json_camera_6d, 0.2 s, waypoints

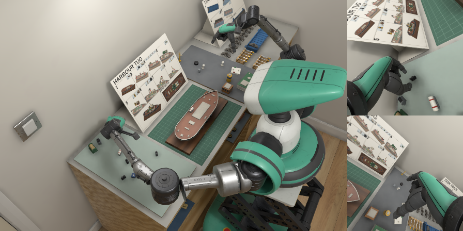R 241 -339 1439, -1 64 77, -83 -43 34, 72, tips 15 -12 123, 15 105 124, 6 44 74, -9 40 66, -21 39 60. L -258 82 1365, -25 54 80, -19 78 -59, 19, tips 15 -23 124, 15 -71 125, 7 -44 74, -10 -40 66, -21 -39 60. Base. Camera 1155, 0 -64 -77
{"right": {"position": [0.241, -0.339, 1.439], "rotation": [-0.552, 0.639, -0.536, -0.834, -0.432, 0.344], "gripper": 0.072, "thumb": [0.015, -0.012, 0.123], "index": [0.015, 0.105, 0.124], "middle": [0.006, 0.044, 0.074], "ring": [-0.009, 0.040, 0.066], "little": [-0.021, 0.039, 0.060]}, "left": {"position": [-0.258, 0.082, 1.365], "rotation": [0.950, 0.298, 0.093, -0.189, 0.785, -0.590], "gripper": 0.019, "thumb": [0.015, -0.023, 0.124], "index": [0.015, -0.071, 0.125], "middle": [0.007, -0.044, 0.074], "ring": [-0.010, -0.040, 0.066], "little": [-0.021, -0.039, 0.060]}, "base": [0.000, 0.000, 0.000]}

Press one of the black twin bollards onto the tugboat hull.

{"right": {"position": [0.241, -0.339, 1.439], "rotation": [-0.552, 0.639, -0.536, -0.834, -0.432, 0.344], "gripper": 0.072, "thumb": [0.015, -0.012, 0.123], "index": [0.015, 0.106, 0.124], "middle": [0.006, 0.044, 0.075], "ring": [-0.010, 0.040, 0.067], "little": [-0.021, 0.039, 0.060]}, "left": {"position": [-0.257, 0.082, 1.365], "rotation": [0.949, 0.300, 0.095, -0.189, 0.785, -0.590], "gripper": 0.020, "thumb": [0.015, -0.023, 0.124], "index": [0.015, -0.071, 0.125], "middle": [0.007, -0.044, 0.074], "ring": [-0.010, -0.040, 0.065], "little": [-0.021, -0.039, 0.060]}, "base": [0.000, 0.000, 0.000]}
